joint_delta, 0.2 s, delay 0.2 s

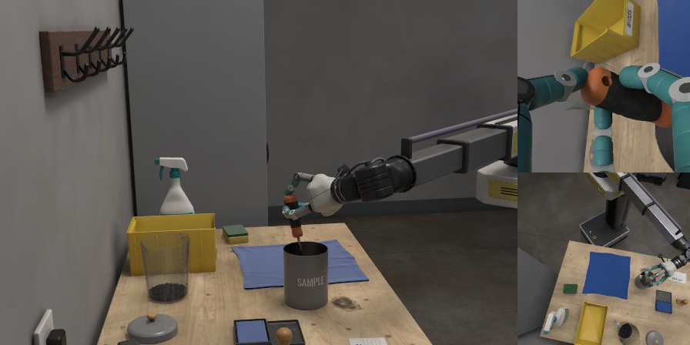R joints -87 224 224 -70 -92 -89, 321 866 241, 94 -8 -34, -34 3 -94, 32, tips 0 -23 145, 21 12 145, -21 12 145. Torso joints 746. Camera -578 2036 648, 63 -74 -22, -76 -65 -2

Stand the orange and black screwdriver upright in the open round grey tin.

R499500500492499500485t500510496i484492492m515492493 T452
